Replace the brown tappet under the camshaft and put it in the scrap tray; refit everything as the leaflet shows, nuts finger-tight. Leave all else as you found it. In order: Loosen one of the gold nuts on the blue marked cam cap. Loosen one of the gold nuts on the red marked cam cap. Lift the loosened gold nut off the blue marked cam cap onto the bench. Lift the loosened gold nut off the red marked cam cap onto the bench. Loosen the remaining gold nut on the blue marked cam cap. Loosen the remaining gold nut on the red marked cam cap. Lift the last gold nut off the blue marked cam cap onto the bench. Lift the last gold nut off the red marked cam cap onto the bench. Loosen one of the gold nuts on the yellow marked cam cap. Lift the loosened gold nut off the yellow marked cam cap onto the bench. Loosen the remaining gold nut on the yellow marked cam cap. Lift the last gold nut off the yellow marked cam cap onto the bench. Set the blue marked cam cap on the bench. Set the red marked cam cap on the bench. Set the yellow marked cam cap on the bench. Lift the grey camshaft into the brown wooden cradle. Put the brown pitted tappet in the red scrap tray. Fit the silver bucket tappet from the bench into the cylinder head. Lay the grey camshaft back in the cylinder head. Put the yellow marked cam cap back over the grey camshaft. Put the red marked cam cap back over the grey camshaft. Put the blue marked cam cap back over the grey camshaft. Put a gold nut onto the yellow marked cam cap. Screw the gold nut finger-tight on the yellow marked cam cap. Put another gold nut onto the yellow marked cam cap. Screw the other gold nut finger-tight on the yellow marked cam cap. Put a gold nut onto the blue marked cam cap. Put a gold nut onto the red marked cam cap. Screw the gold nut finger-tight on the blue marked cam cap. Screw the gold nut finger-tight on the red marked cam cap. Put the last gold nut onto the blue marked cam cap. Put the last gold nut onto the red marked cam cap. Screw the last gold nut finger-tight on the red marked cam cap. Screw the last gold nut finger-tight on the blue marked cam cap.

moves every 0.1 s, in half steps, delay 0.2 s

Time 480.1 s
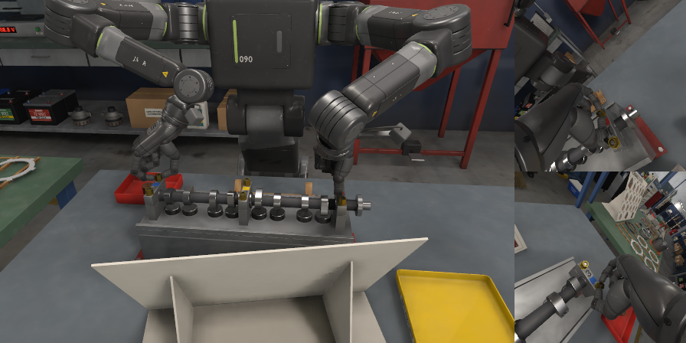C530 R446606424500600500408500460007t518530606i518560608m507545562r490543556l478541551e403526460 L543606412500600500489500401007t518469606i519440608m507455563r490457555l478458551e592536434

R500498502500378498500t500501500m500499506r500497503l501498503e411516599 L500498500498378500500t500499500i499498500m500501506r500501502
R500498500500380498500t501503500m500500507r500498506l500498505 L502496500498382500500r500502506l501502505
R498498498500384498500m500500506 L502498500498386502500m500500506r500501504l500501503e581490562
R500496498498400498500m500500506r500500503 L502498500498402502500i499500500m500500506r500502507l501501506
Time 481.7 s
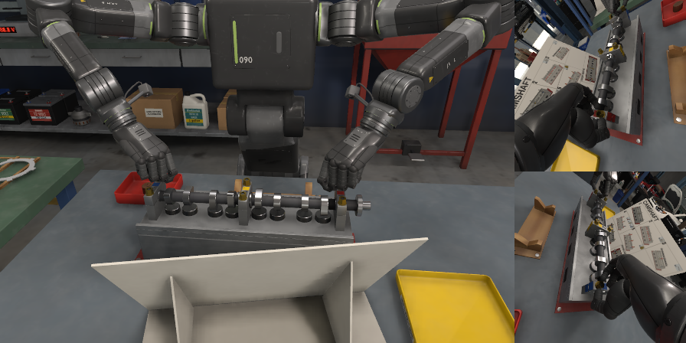C530 R446606423499600500588501452008t518530607i518564608m507543574r490540566l479539559e380527487 L544606411500600500585500553010t518470606i518436608m507456574r490460566l479461560e625527461

R502498502498430500500 L502496500500428498500
R502498502500418500500 L502498502500416500500
R502498502500406500500e547512431 L500498502498406500500
R502498502500392500500 L500498502498394500500
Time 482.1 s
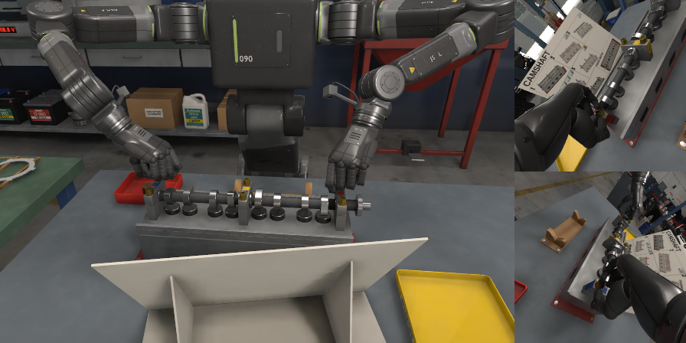C530 R447606423500600500600500493008t518530607i518564608m507543574r490540566l479539559e381534482 L544606411501600501556499583010t518470606i518436608m507456574r490460566l479461560e626531461

R503498504500384500500e570504420 L500498502500384498500e422508420
R503498504500380500500 L501498504500378498500
R501500504500378502500e577496431 L499498506500378498500e397512423
R499500506498376502500 L499500508500376498500e400514435
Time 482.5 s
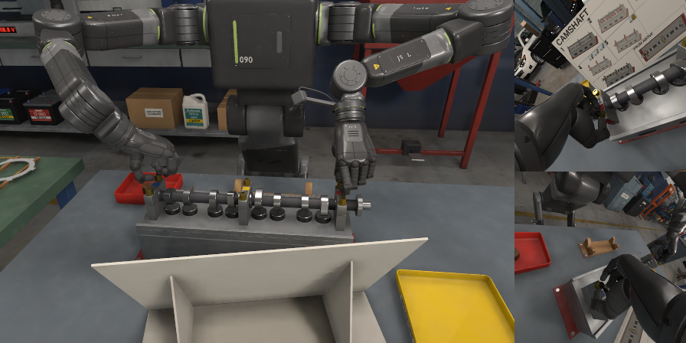C530 R447606423501600500580500560008t518530607i518564608m507543574r490540566l479539559e392537468 L545606411499600501489499599010t518470606i518436608m507456574r490460566l479461560e617534450

R499498506498378502500 L499498508502378498500e398486445
R499498504498380502500e556484464 L497498508504378497500e400456459
R499500504501392504500 L497496505502390498500e417450471
R498494502498432502500 L496494503500432498500
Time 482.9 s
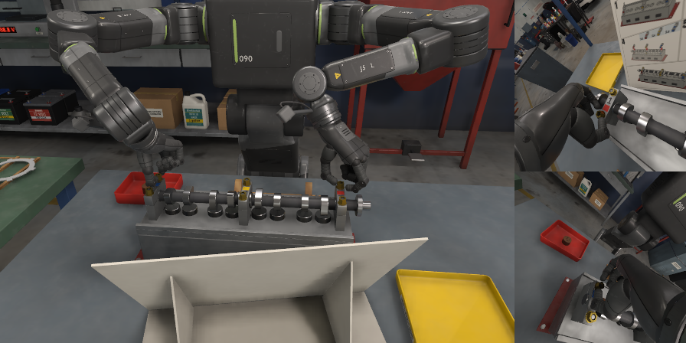C530 R447606424502600500510500599008t518530607i518564608m507543574r490540566l479539559e405535457 L545606412499600500419499559010t518470606i518435608m507456574r490460566l479461560e598535438

R498498502500472502500 L501498504502472500500
L501498504
hold
hold
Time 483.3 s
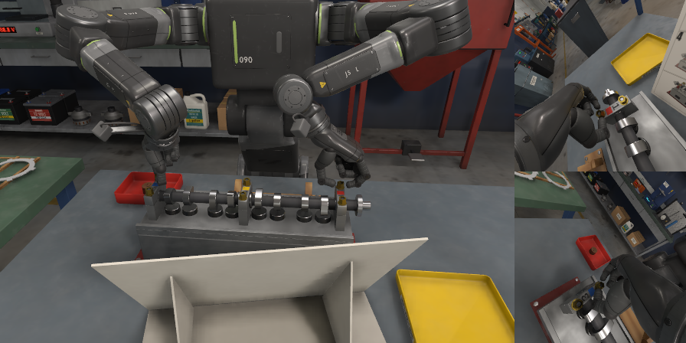C530 R447606424501600500461500592008t518530607i518564608m507543574r490540566l479539559e411533454 L544606412500600500401500512010t518470606i518435608m507456574r490460566l479461560e588529434

hold
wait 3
Rt500504500i501496500 Lt500496500i501504500
Rt500505500i501495500 Lt500495500i501505500
Ri501495500
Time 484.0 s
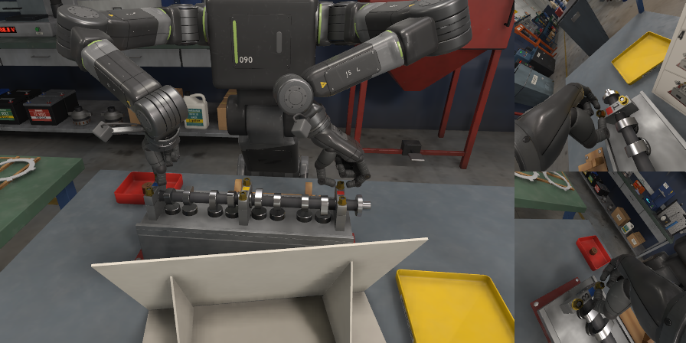C530 R447606424500600501461500592008t518530607i518564608m507543574r490540566l479539559e411533454 L544606412500600501401500512009t518470606i518436608m507456574r490460566l479461560e588529434

Rt499499500i500495500 Li500505500
Rt499497500i500495500 Lt500503500i500505500
Rt500498499i500499499 Lt500502500i500501500
Rt501503498i501497498m500501499r500500499l500500499 Lt500499498i500503498m500500499r500500499l500500499
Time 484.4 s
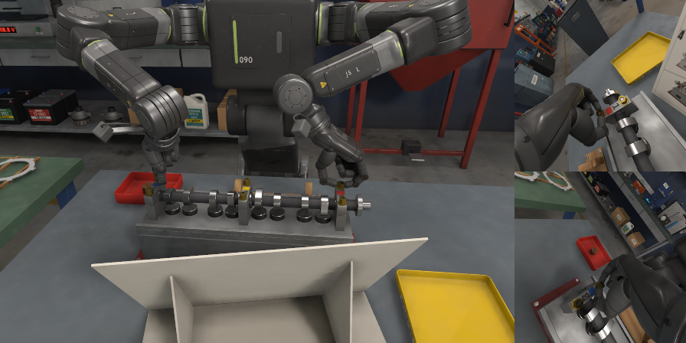C530 R447606424500600501461500592003t518533607i518559608m507543574r490540566l479539559e411533454 L544606412500600501401500512003t518466607i518440608m507456574r490460566l479461560e588529434

Rt501507497i501495496m500500497r500500497l500500497 Lt500494497i501505496m500500497r500500497l500500497
R500500500498508500500t501508497i501493496 L500500502500508500500t501493497i502507496l501500497
R500498500498530500500t500506497m500500497r500500497 L500498502500530500500m500500497r500500497
R500498500500560500500t501507497i502492496m500500497r500500497l501501498 L502498500498558500500t501493498i502508497m500500497r500500497l501499497
R500498500500590500500m500500497l501501498 L502498500498588500500m500500497e539478519
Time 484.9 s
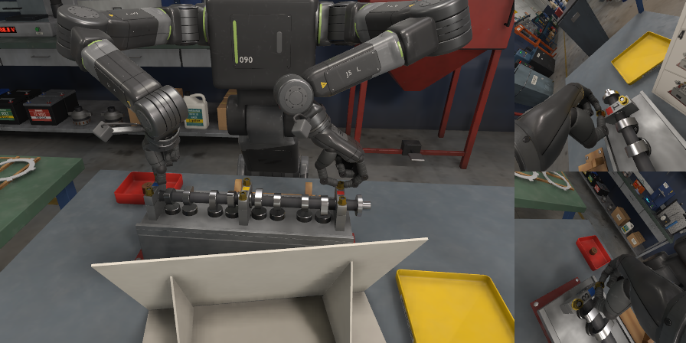C530 R447606424500600500462500592002t518534606i518558607m507543572r490540563l479539557e411533454 L544606412500600501401500513002t518466605i519442607m507456571r490460564l479461558e588529434

R500498498500610500500m500500497r500500497l501501498 L502498498500610500500i500508496m500500497r500500497
R500500498500620500500i501492496m500500497r500500497l500500498e441510542 L502498498500620500500t501493497m500500497r500500497l500500498e576476542
R498500498500622500500 L500500498500620500500
R498498498498622500500t500506497m500500497r500501498l500500498e426496563 L500500500500622500500m500500497r500499497l500500498e606512566
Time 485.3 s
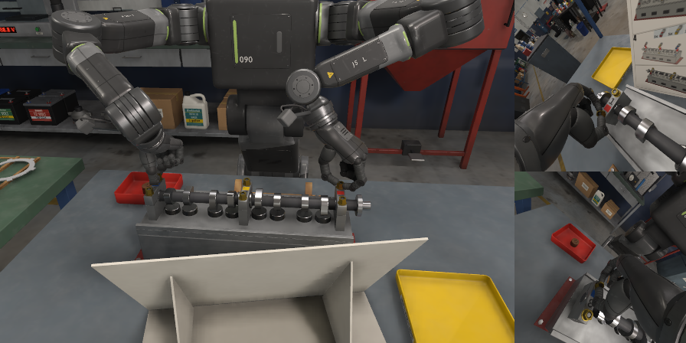C530 R447606424500600500515500599002t518534606i519558608m507543569r490540560l479540555e405536457 L545606412500600500422500563002t518466606i519443608m507456568r490460561l479460555e596526437

R498498498498622498500 L500500500500620500500
R496498499498622498500e427488583 L500500500500620500500
R496498499500614498500m500501498r499501499l500501499 L498500500500614500500m500499498r499499499l500499499
R496498501500596498500 L498500500500596502500
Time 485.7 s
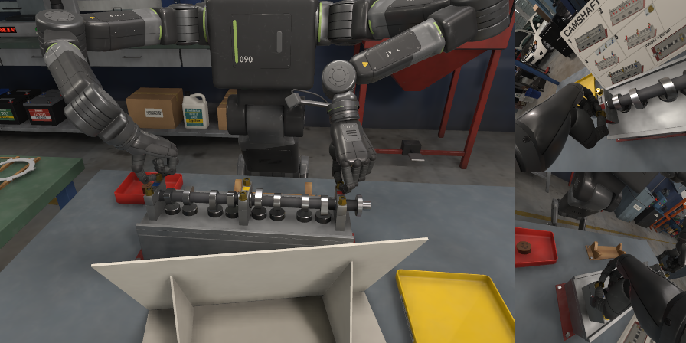C530 R447606423499600500583501555002t518534606i519558608m507543565r491541558l479540552e391536469 L545606411500600501494499600002t518466606i518442608m507456564r491459558l479460553e615526450

R496498501500580498500 L498500502500580502500
R496498501498570500500m500501499r500501499l500501499e476476544 L498500502500570502500r500498499l500499499e497468510
R496500501498564500500 L498500502500562502500
R496498501498556500500 L498500502500554500500e487472496
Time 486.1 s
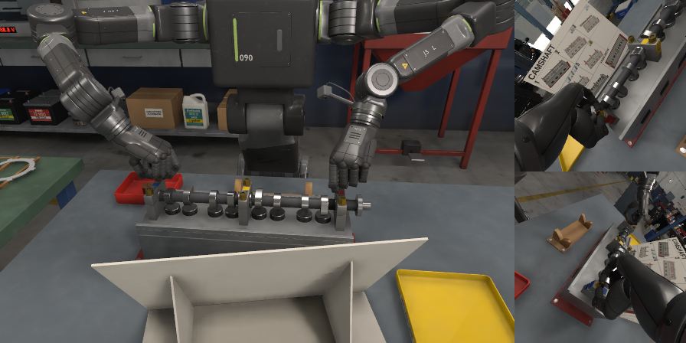C530 R447606423500600500600500490002t518534606i519558608m507544563r490542557l478541552e381534482 L544606411501600500558499581002t518466606i518442608m507455563r490459557l478459552e624525460

R496498501500550500500 L498498500500550500500e499508496
R498498500500548500500 L498500500500548500500e512540498
R498500502500550500500 L498498500500550500500e514558498
R498500502500550500500e503476506 L498498502500552500500
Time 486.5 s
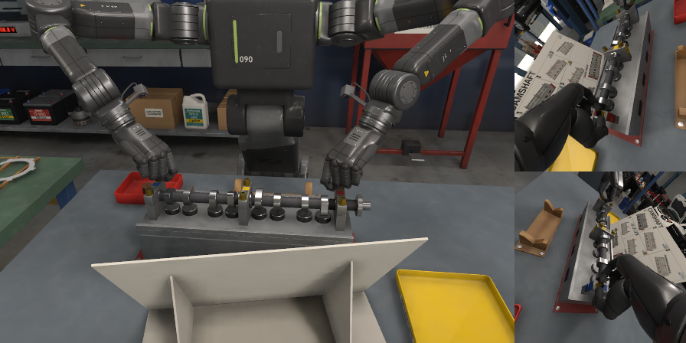C530 R446606423500600500588500452002t518534606i519558608m507545563r490542556l478542551e379529488 L544606411500600500585500553002t518466606i518442608m507455563r490457556l478458551e622520459

R499500504502552500500e493504511 L498500502500554500500
R499500504502554500500e489528512 L498498502498554500500
R499500504500556500500e486542512 L498498502498556500500
R499500504500560500500e489552506 L498498502500560500500
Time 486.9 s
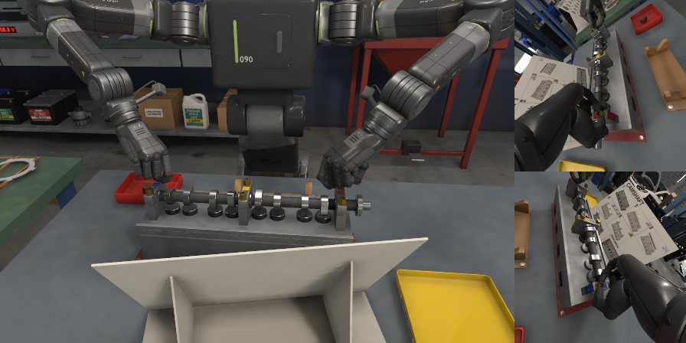C530 R446606423500600500567500426002t518534606i519558608m507545563r490542556l478542551e379525489 L544606411500600500598500521002t518466606i518442608m507455563r490457556l478458551e624530458

R499500504502578502500e498554488 L498500502500576500500e483506478
R497500505502596500500 L499500504500594500500
R499500504500610500500 L497500505500610500500
R499500504500618502500e553514412 L497500505500618498500e416514433
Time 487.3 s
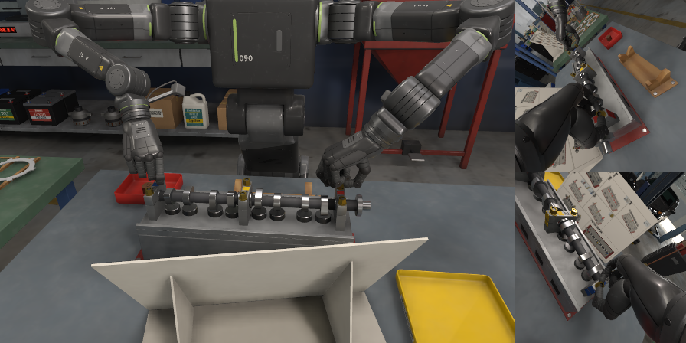C530 R446606423500600501530501405002t518534606i519558608m507545563r490542556l478542551e377534490 L543606411500600500598500478002t518466606i518442608m507455563r490457556l478458551e619533453

R499500504500624502500 L499500504500622500500
R501500504500624502500e577514401 L499500506500622500500e412498447
R501500506502622502500e581514410 L501500506500622498500
R501500506502622502500e588480417 L501500506498622498500
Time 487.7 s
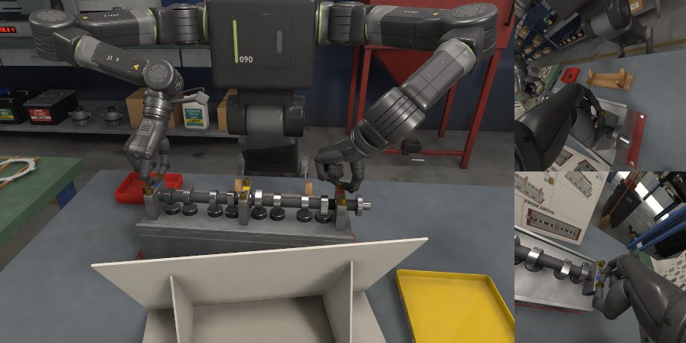C530 R446606423501600500454500411003t518534606i519557608m507545563r490542556l478542551e386538476 L543606412499600500554500416002t518466606i518442608m507455563r490457556l478458551e604536441

R503500506502622502500e589450427 L501500506498622498500
R503498504502622502500 L503498504498620498500
R503498504502586502500e558454466 L503498504500586498500e473498492
R501498504502542500500 Le481488495
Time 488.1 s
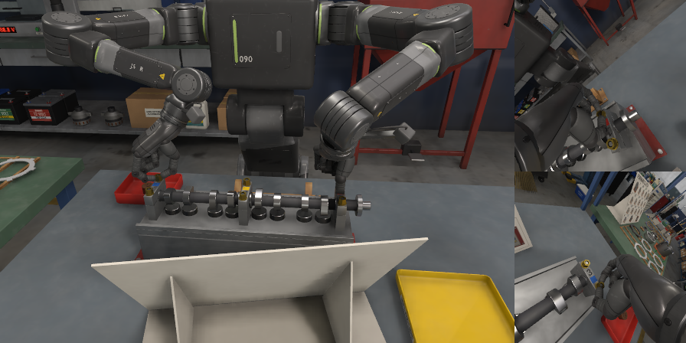C530 R446606424501600499407501464003t518534606i519557608m507545563r490542556l478542551e402535460 L543606412499600500485500401002t518466606i518443608m507455563r490457556l478458551e590535434

L500498502498510498500
hold
hold
R500498502502500500500
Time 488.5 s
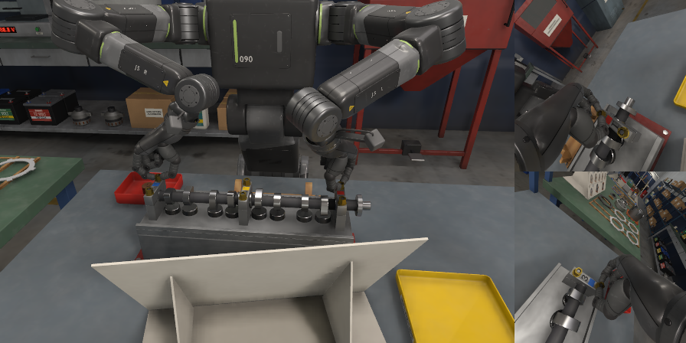C530 R446606424500600499401500512003t517534606i519558608m507545563r490542556l478542551e409529456 L543606413499600501440500420002t518466606i518443608m507455563r490457556l478458551e586533433

Rt501506497i501493496r500501500 Lt500494497i501506497
R500498502502498500500t500502499i500497498 L500498502500498500500t500497499i501503499
R498500502500494500500t500499500i500501500r500499500 L500498502500494500500t500501500i500499500
R498500502500476500500r500499500 L500500500500476500500
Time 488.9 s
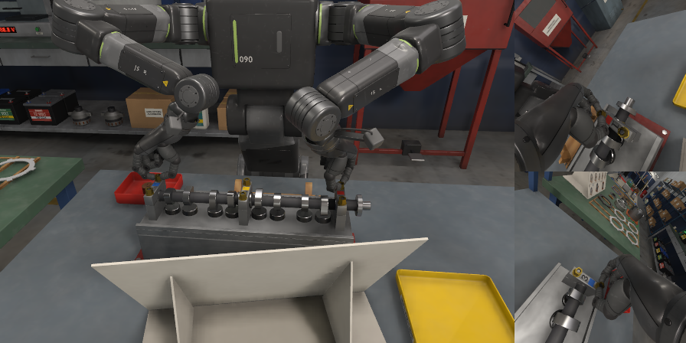C530 R446606424500600500401500512003t517534606i519558608m507545563r490543556l478542551e409529455 L543606413500600500440500420002t518466606i518443608m507455563r490457556l478458551e586533433

R498498502500454500500t500498500i500502500 L500500500500454500500t500502500i499498500
R496498503500424500500t500497500i500503500e475476522 L498498500500424500500t500503500i499498499
R496498501500400498500t500496500i500504500 L498498500498398500500t500505501i499496499
R498498500500384498500t500496500e441472553 L498498500498382500500t500503500i500497500e560510524
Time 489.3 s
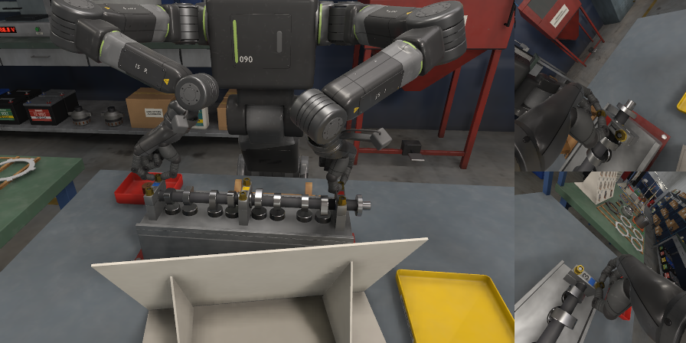C530 R446606424500600500400500502004t518533606i519559608m507545563r490542556l478542551e408529456 L543606412500600500449500414004t518467606i518441608m507455563r490457556l478458551e587534433

R498498500500380500500 L500498500500380500500t500501500
R500498500500378500500t500499500i500502500m500499502r500500501l500499501e416502582 L500496498500378502500i500498500m500501502r500501502l500501501e579500544
R500498500500378498500t500502500i499501500m500499505r500498503 L502498498500378502500t500499500m500501506r500502504l500502504
R500498500498380498500m500499506r500499506l501498505 L502496500500380500500r500503505l501503504
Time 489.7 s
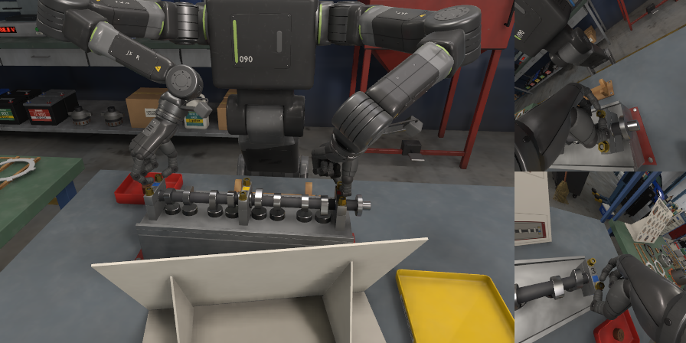C530 R446606424500600501428500430011t518528606i519563608m507545563r490542556l478542551e397523465 L543606412501600500525500403010t518471607i518437608m507455563r490457556l478458551e598536437

R500496500498380498500m500500506l500499504 L502496500498382500500m500500506r500501506l501501505
R500496500498396498500m500500506r500500503l500500505e463488566 L500496500498396502500m499500506e569482559
R500496498498414498500m500500505r500500502l500499504 L502498500498414502500r500500504l500500503
R502498498500426498500r500500502 L502498500498428502500m500500504l500501502
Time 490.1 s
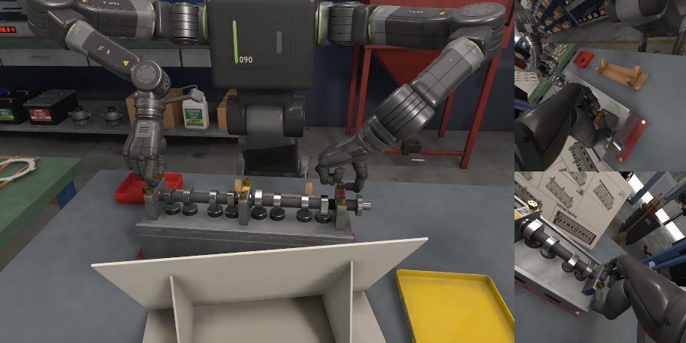C530 R446607423499600501502501400009t518529606i518564608m507544569r490541561l479540555e382526483 L543606411501600500588499452009t518470607i518436607m507456569r490460561l479461555e615536448

R502500498500434498500l501499502 L502500502498434500500m500500502r500500502l500500502e529482536
R500496498500444498500r500500502 L502498502498444500500
R498496498498454498500r500500502e513476492 L502498502500452500500r500500501
R499496496498458500500l500500501e494514501 L500496502500458500500
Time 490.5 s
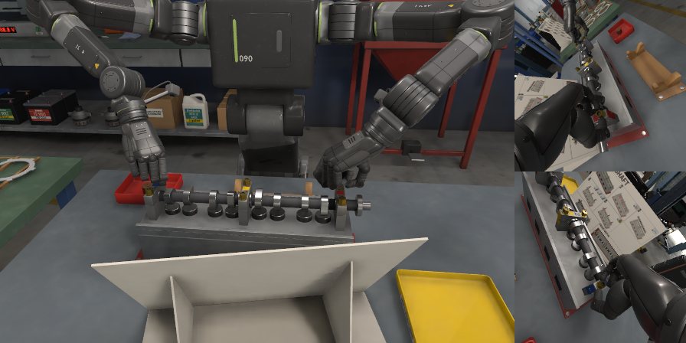C530 R446607423499600501554501416009t518530606i518564608m507544573r490541564l478539559e381519487 L544606411501600500600499505009t518470607i518436607m506456574r490460565l478461558e623532457

R502498500500458500500m499500501 L498496502500458500500e503472510
R500498502500456500500e477566509 L498498502500458500500
R500498502500452500500 L501498504500454500500e503486508
R500500502500448500500 L501500504500450500500e512508511
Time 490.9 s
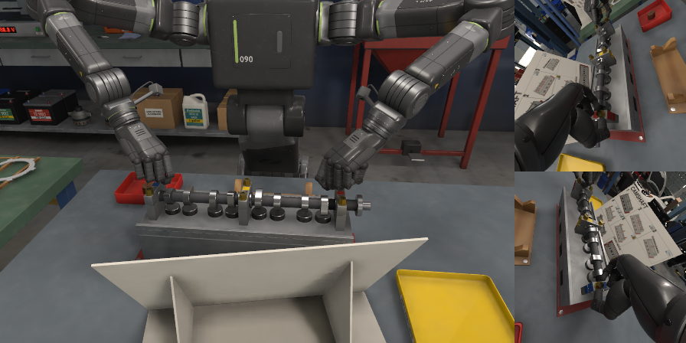C530 R446606422499600500577501436009t518530606i518564608m507544574r490541565l479539560e382520487 L544606411501600500594499535009t518470607i518436607m506457574r490460566l478460559e625528460

R502498502500444498500 L503498504500444500500e516526512
R502498502500442498500 L504500501500442500500e513540508
R502498502500436500500 L502498500498436500500e508548501
R502498502500420500500e511512476 L502498502498420500500e494548487
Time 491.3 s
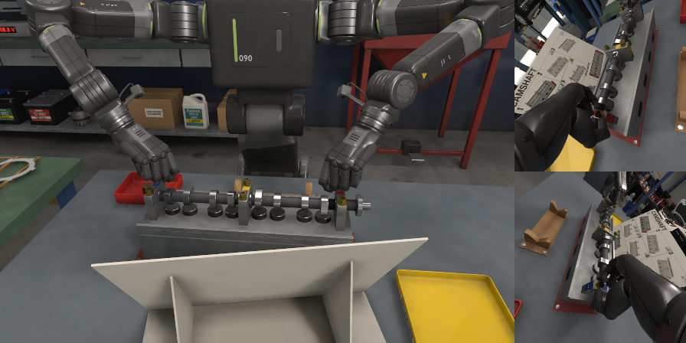C530 R446606423500600500594500465009t518530606i518564608m506544574r490541566l479539560e380529486 L544606411501600501577499564009t518470607i518436607m506457574r490460566l478460559e626528461

R503498504500404500500 L502496502498402500500
R504500501500390500500 L500498502500390500500
R504498501500382500500e569514416 L498496500500382500500
R502500502500378500500 L498498502500378498500
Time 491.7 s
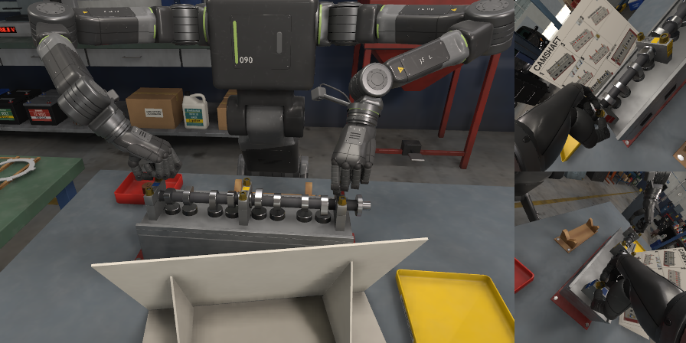C530 R446606423500600500599500517009t518530606i518564608m506544574r490541566l479539560e385534477 L545607412500600501534499594009t518470607i518436607m506457574r490460566l478460559e626537459

R501498504500378502500e577498429 L501498504500378498500
R501498506498378502500 L499498508500378498500e400510431
R499498506498378502500 L499498508502378498500e395480440
R499500506498378502500 L497500508502378498500
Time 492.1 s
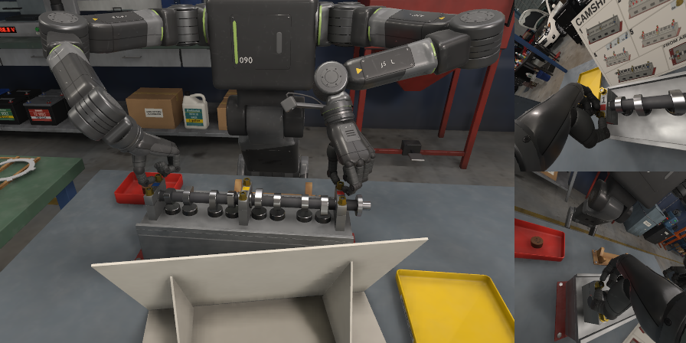C530 R447606423501600500555499583009t518530606i518564608m506544574r490541566l479539560e398537462 L545606411499600500455499589009t518470607i518436607m506457574r490460566l478460559e610540445

R497500505499384504500e547486471 L497498505502382498500e404430465
R498498502498420502500 L499498504502420498500e428432478
R498496500498462502500 L500490500500462498500
hold
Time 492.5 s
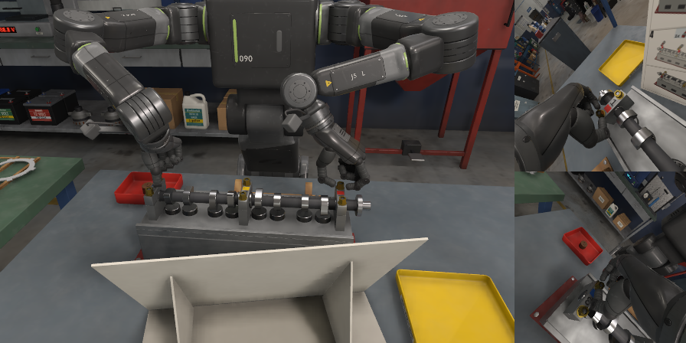C530 R447607424501600500477500597009t518530606i518564608m506544574r490541566l479539560e409535455 L544607413499600500404499528009t518470607i518436607m506457574r490460566l478460559e592536435

L500496502
hold
hold
Rt500502500i500497500 Lt499498500i500502501
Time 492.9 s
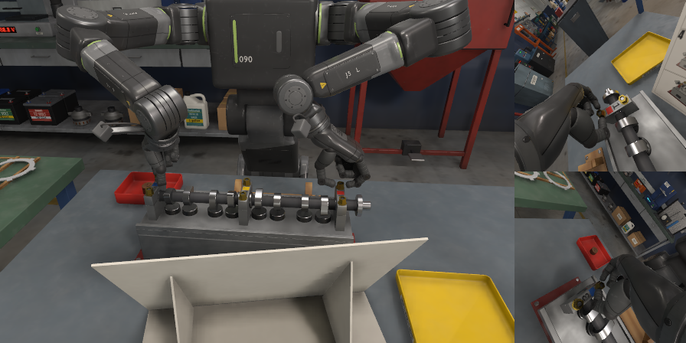C530 R447606424500600500461500592009t518530606i518564608m506544574r490541566l479539560e411534454 L544606413500600500401500512009t518470607i518436607m506457574r490460566l478460559e588530434

Rt500505500i501495500 Lt499495500i500504501
Li500505500
Ri501495500 Li500506500
Rt500497500i500495500 Lt500503500i500506500
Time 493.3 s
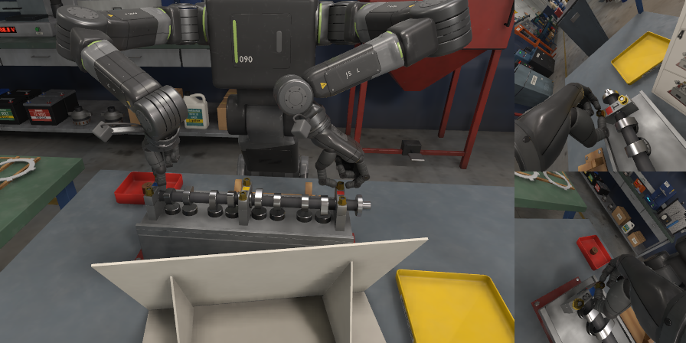C530 R447606424500600500461500592005t518532606i518561608m506544574r490541566l479539560e411534454 L544606412500600500401500512005t517468607i518438608m506457574r490460566l478460559e588530434

Rt500500499i500497499 Li500503500
Rt501507496i501492495m500500498r500500498l500500498 Lt501496497i501505496m500500499r500500499
Rt502515492i503486490m501500497r500500497l501500497 Lt502487494i503511492m500500497r500500497l501500498
Rt502517491i504484489 Lt503482490i504516488
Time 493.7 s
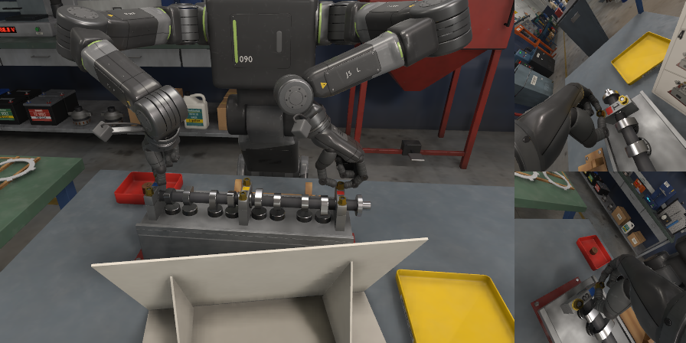C530 R447606424500600500461500592003t518532606i519558609m506544574r490541566l479539560e411534454 L544606413500600500401500512005t517469607i518442609m506457574r490460566l478460559e588530434

Ri504482488m500500497r500500497l501501497 Lt502484491m500500497r500500497l501500497
R500498502500502500500t501518490m500500497r500500497 L500498500500502500500t502483491i502517489m500500497r500500497
R500498502500522500500m500500497l500500498 L500498500500522500500m500500497l500500498
R502498502500548500500m500500497r500500497l500500498 L502498500500548500500m500500497r500500497l500500498
